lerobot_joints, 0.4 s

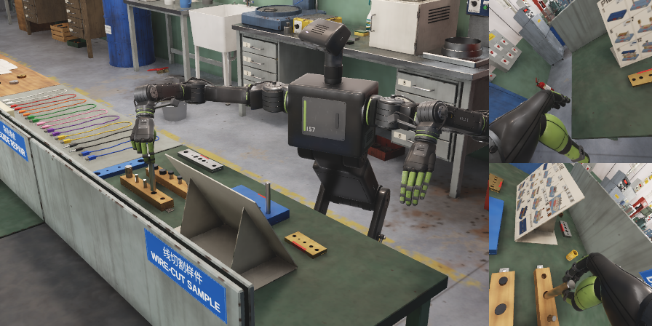R joints 85 80 -71 84 104 -71 -26, 483 -472 163, 0 1 -100, 88 47 0, 11, tips 15 31 124, 25 57 126, 6 58 125, -10 41 57, -22 41 52. L joints 97 85 -74 114 82 -79 30, 434 395 211, 0 0 -100, -100 -1 0, 96, tips 15 12 123, 21 -106 124, 4 -106 125, -13 -107 122, -28 -104 102. Torso joints 370. Base. Camera 1888 717 939, -79 -46 -41, -49 87 -3
{"right_j1.pos": 85.1, "right_j2.pos": 80.4, "right_j3.pos": -70.8, "right_j4.pos": 83.6, "right_j5.pos": 103.6, "right_j6.pos": -70.6, "right_j7.pos": -26.0, "right_grip.pos": 12, "right_thumb_x.pos": 14.7, "right_thumb_y.pos": 31.5, "right_thumb_z.pos": 124.4, "right_index_x.pos": 25.1, "right_index_y.pos": 57.2, "right_index_z.pos": 125.9, "right_middle_x.pos": 6.2, "right_middle_y.pos": 58.0, "right_middle_z.pos": 125.1, "right_ring_x.pos": -9.8, "right_ring_y.pos": 41.3, "right_ring_z.pos": 56.9, "right_little_x.pos": -21.8, "right_little_y.pos": 41.0, "right_little_z.pos": 51.6, "left_j1.pos": 97.4, "left_j2.pos": 85.1, "left_j3.pos": -74.1, "left_j4.pos": 114.1, "left_j5.pos": 81.9, "left_j6.pos": -78.8, "left_j7.pos": 29.9, "left_grip.pos": 100, "left_thumb_x.pos": 15.0, "left_thumb_y.pos": 12.0, "left_thumb_z.pos": 123.1, "left_index_x.pos": 21.1, "left_index_y.pos": -105.6, "left_index_z.pos": 124.2, "left_middle_x.pos": 4.0, "left_middle_y.pos": -106.2, "left_middle_z.pos": 125.3, "left_ring_x.pos": -12.6, "left_ring_y.pos": -106.9, "left_ring_z.pos": 121.5, "left_little_x.pos": -28.1, "left_little_y.pos": -104.4, "left_little_z.pos": 102.2, "t1.pos": 369.6, "forward.pos": 0.0, "left.pos": 0.0, "turn_left.pos": 0.0}

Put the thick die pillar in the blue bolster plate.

{"right_j1.pos": 86.1, "right_j2.pos": 82.5, "right_j3.pos": -68.2, "right_j4.pos": 95.4, "right_j5.pos": 105.0, "right_j6.pos": -73.2, "right_j7.pos": -22.1, "right_grip.pos": 0, "right_thumb_x.pos": 17.6, "right_thumb_y.pos": 52.3, "right_thumb_z.pos": 117.5, "right_index_x.pos": 22.1, "right_index_y.pos": 45.6, "right_index_z.pos": 121.2, "right_middle_x.pos": 5.8, "right_middle_y.pos": 50.0, "right_middle_z.pos": 121.1, "right_ring_x.pos": -9.8, "right_ring_y.pos": 42.2, "right_ring_z.pos": 55.9, "right_little_x.pos": -21.8, "right_little_y.pos": 42.0, "right_little_z.pos": 50.6, "left_j1.pos": 97.4, "left_j2.pos": 85.2, "left_j3.pos": -74.1, "left_j4.pos": 114.1, "left_j5.pos": 81.9, "left_j6.pos": -78.7, "left_j7.pos": 29.9, "left_grip.pos": 100, "left_thumb_x.pos": 15.0, "left_thumb_y.pos": 12.0, "left_thumb_z.pos": 123.1, "left_index_x.pos": 21.1, "left_index_y.pos": -105.6, "left_index_z.pos": 124.2, "left_middle_x.pos": 4.0, "left_middle_y.pos": -106.2, "left_middle_z.pos": 125.3, "left_ring_x.pos": -12.6, "left_ring_y.pos": -106.9, "left_ring_z.pos": 121.5, "left_little_x.pos": -28.1, "left_little_y.pos": -104.4, "left_little_z.pos": 102.2, "t1.pos": 369.7, "forward.pos": 0.0, "left.pos": 0.0, "turn_left.pos": 0.0}
